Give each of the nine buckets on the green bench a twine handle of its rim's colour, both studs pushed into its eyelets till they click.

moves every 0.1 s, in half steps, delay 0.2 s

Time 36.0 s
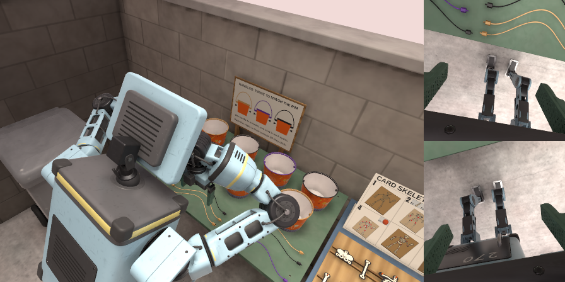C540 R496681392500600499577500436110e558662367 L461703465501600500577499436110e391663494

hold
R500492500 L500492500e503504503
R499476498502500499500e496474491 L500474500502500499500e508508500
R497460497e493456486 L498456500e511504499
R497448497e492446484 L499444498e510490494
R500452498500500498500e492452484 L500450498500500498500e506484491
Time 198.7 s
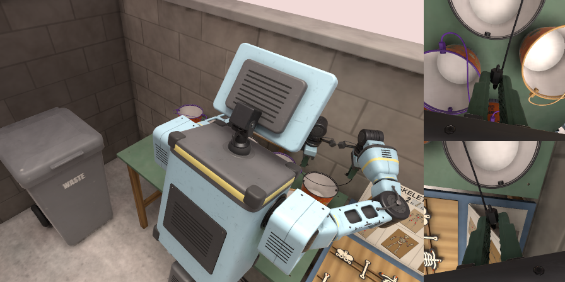C540 R664711450500600500533500594012e648670376 L617712467500600500467500406013e543664489

hold
hold
hold
hold
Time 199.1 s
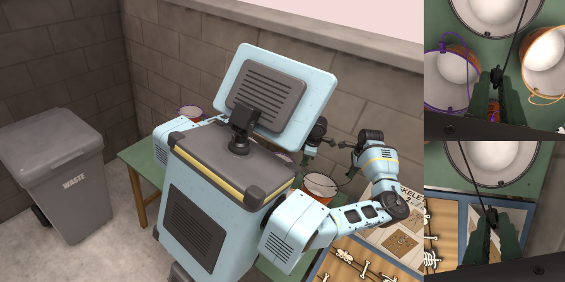C540 R664711450500600500533500594012e648670376 L617712467500600500467500406013e543664489

hold
hold
hold
hold
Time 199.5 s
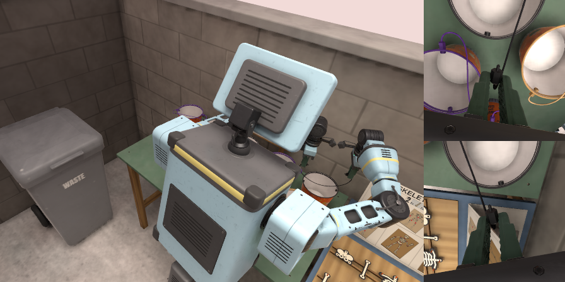C540 R664710450500600500533500594012e648670376 L617712467500600500467500406013e543664489

hold
hold
hold
hold
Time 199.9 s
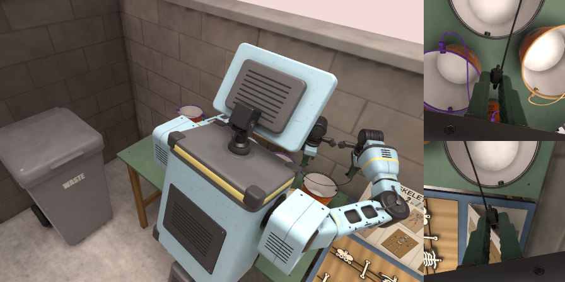C540 R664711450500600500533500594012e648670376 L617712467500600500467500406013e543664489

R506520500 L499520504
R513542499 L499542506
R521566499 L500564510
R525578500 L499576512
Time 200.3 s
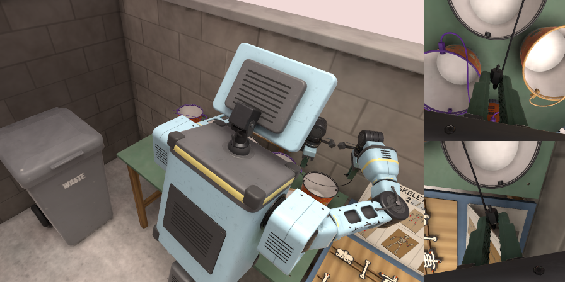C540 R665715450500600500533500594012e648672376 L617716467500600500467500406013e543667490

R520584501 L500582510
R516578502 L502578509
R509566504 L503566505
R503556505 L503556503500498500500e500522492
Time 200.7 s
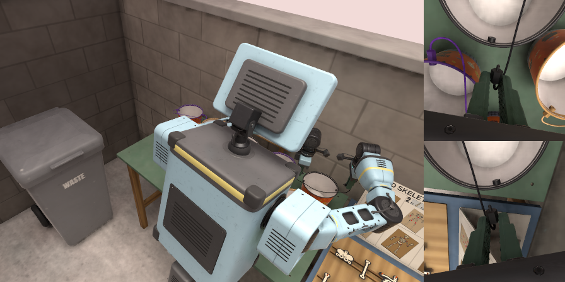C540 R669732450500600500534500594012e647679377 L617733470500600500467500406013e542676489

R499542504 L504542501
R500530502 L502530499
R500516502500498500500 L500516498
hold
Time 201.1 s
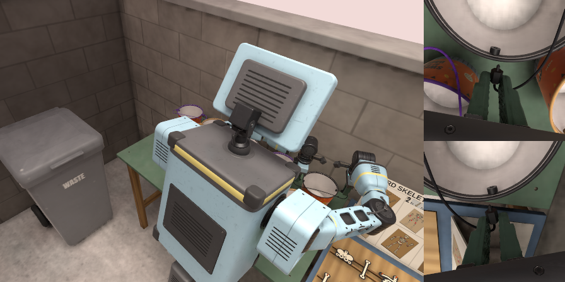C540 R670741451500600500534500594012e645683378 L617742470500600500467500405013e543679488

hold
hold
R499498506 L504500507
R497498512 L509500513498500500500
R493498511 L513498507
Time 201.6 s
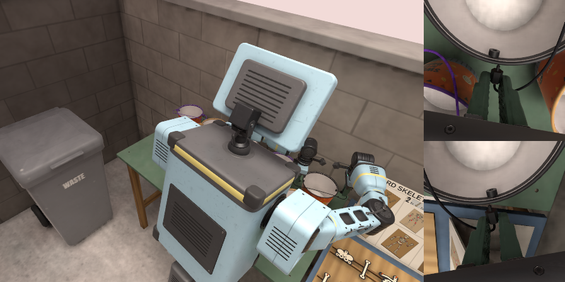C540 R670742451500600500533500594012e645684379 L617743470500600500467500405013e543681487

R490500506 L513500499
R491502502
L505502497
R496504501 L502504499500502498500
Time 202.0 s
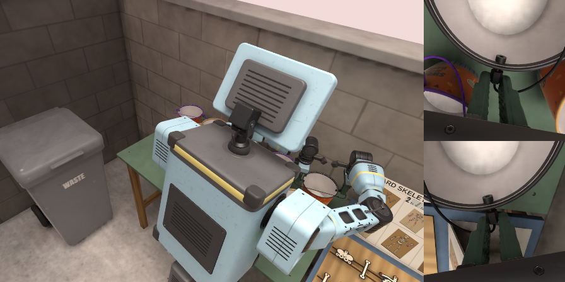C540 R668742453500600500533500594012e644684380 L620743471500600499467499405013e544680485

R496506501 L502504499
R496506501500500500500
R498502501
hold
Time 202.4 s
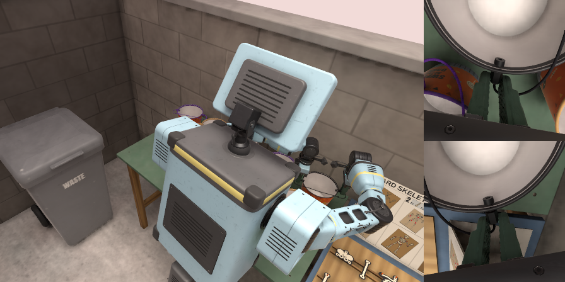C540 R668743453500600500533500594012e644684380 L620744471500600500467500406013e544681485

hold
hold
hold
hold
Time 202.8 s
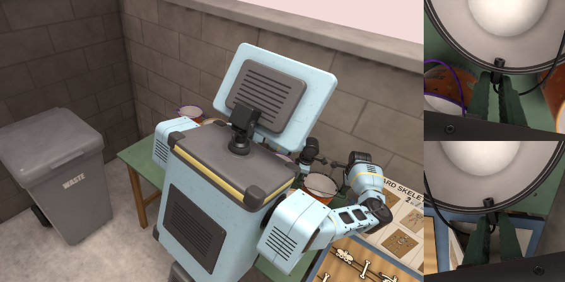C540 R668743453501600500533500594012e644684380 L620744471500600500467500406013e544681485

R491500504 L507500496
R484500504500500500500 L514500495
R482500506 L518500492
R482500508 L518500492
hold
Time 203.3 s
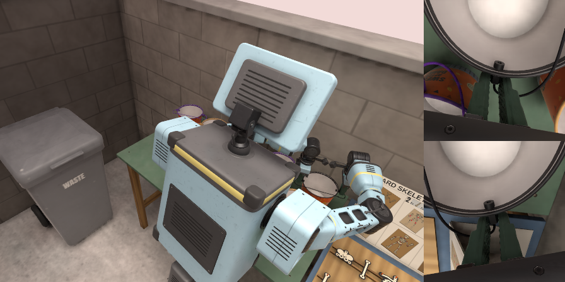C540 R667743453502600499533500594012e644684380 L621744471500600500467500406013e545680484

R486500507
R493500504 L501498496
R501500502 L494498499
R504500501
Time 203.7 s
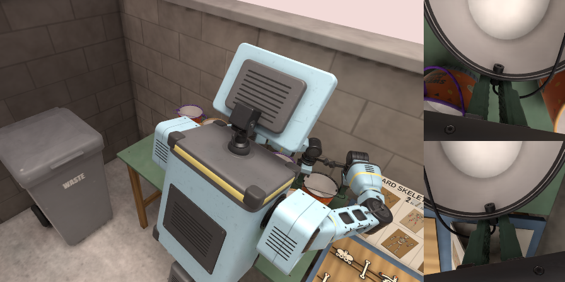C540 R666743453502600499534500594012e644684380 L622744471499600500467500406012e547680482

L496500501
hold
hold
R505500497500500498515 L498500501500500502514
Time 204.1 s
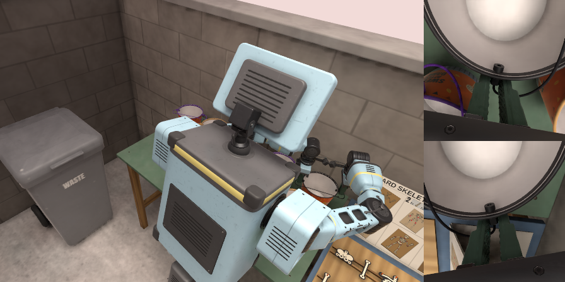C540 R666743454500600500533500595012e644684380 L621743471501600500466500406012e545681484

R505500497500500498513 L498500501500500502513
L498500500500500500500
R500500500
R500498500 L500498502
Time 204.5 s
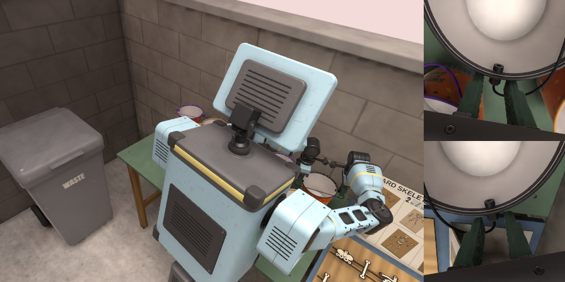C540 R667743453501600500533500595025e644684380 L621743471500600499466500406025e545681484

R502486500e504486501 L500488502
R504472499 L498474501
R502462499500502500500 L498462501
R499456498500506500500 L496458501500498500500
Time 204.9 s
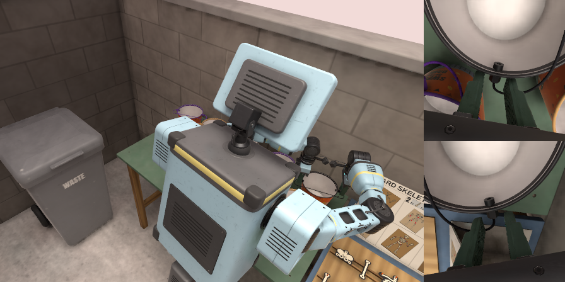C540 R667741453501600500533500595025e645683380 L621742471501600500466500406025e545680484

R487444493500520500500 L483448504500494500500
R475440484500534500500 L463440507500492500500e472470545
R452454469500540500500 L429454513500490500500e446478567
R433476456500542500500 L401476518500488502500e422494580
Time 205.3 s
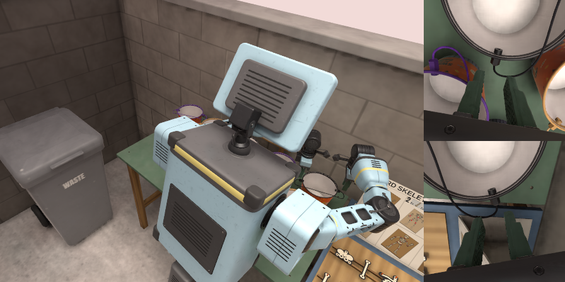C540 R666730452501600500542500591025e646679378 L618731471501600500469500405025e543676488

R424492450501540502500 L387490523500488502500
R422496450501538502500 L385496523500488502500
R422494448500538502500e506506452 L386494521500490502500
R424492448500540502500e504502458 L386492521500490502500
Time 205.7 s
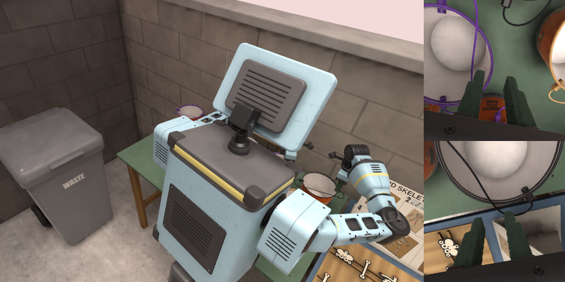C540 R651725442501600500568499574025e649680368 L597726475501600500478500403025e528674504

R424490450500540502500e503504462 L386490521500488502500
R424488450500540502500 L386490521500488502500
R424484450502542500500 L387486521500488502500
R426484451502544500500e504490474 L390482520500488502500
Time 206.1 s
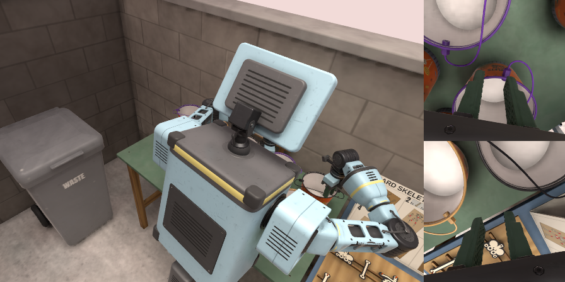C540 R635723431501600500586499551025e650681358 L573724480501600500486500401025e507674515

R431486454500542502500e505478481 L397484517500488502500
R438486460500538502500e503484488 L407488516500490502500
R450490469500534502500e500494492 L429492513500490502500
R461498476500526502500e501502496 L451500508500492502500
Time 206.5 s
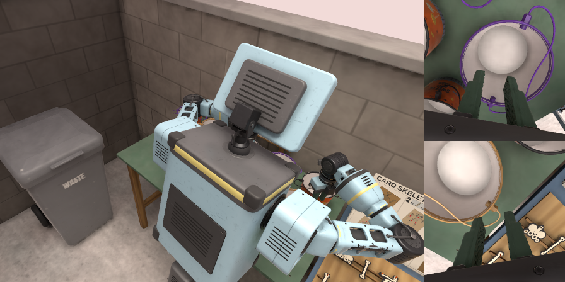C540 R618718420501600501598499518025e651678352 L548719484501600500495500400025e480672521

R481500487500516502500 L476500506
L491500502
R500500500
hold
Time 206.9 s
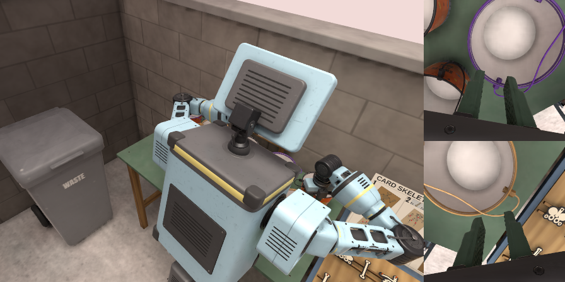C540 R613718416500600500600500505025e651678351 L541719485501600500499500400025e472672521

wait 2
B497500500
B489500501
B476499502
B464498503
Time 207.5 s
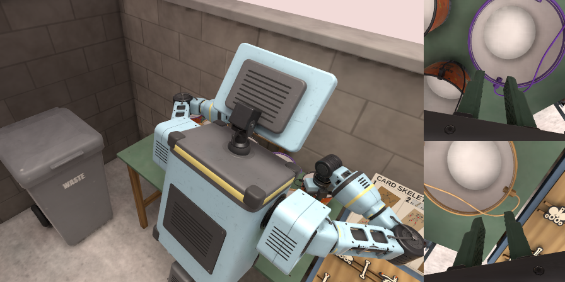C540 R613718416500600500600500505025e651678351 L541719485500600500499500400025e472672521

B453498503
L497498495 B445498504
B440498505
B437497505
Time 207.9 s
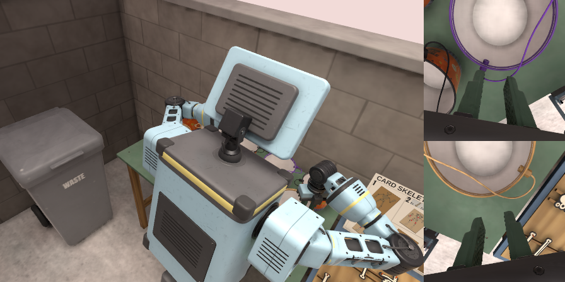C540 R601718404500600500600500506025e638678337 L528719472500600500500500400025e457672505

B436497505
B438497505
B443498505
B450498504
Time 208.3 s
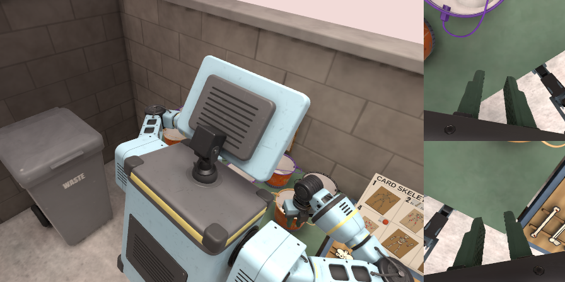C540 R583718384500600500600500508025e620679318 L509719452501600500501500400025e437672483

B458499503
B469499502
B481499501
hold
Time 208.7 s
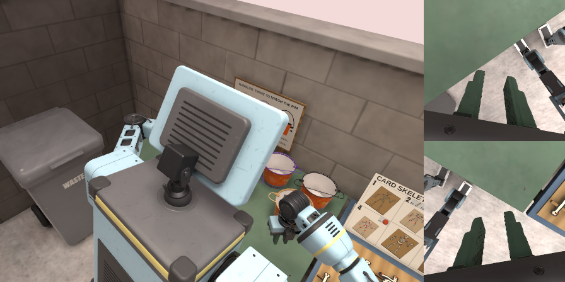C540 R569718369500600500600500509025e608678305 L494719436501600500503500400025e424672468

R505502505
hold
hold
hold
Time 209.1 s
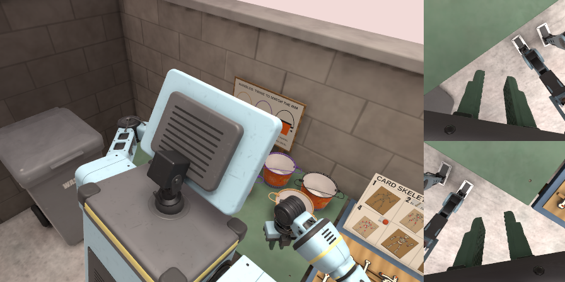C540 R568718367500600500600500509025e608678304 L493719434501600500503500400025e423672467

hold
hold
hold
hold
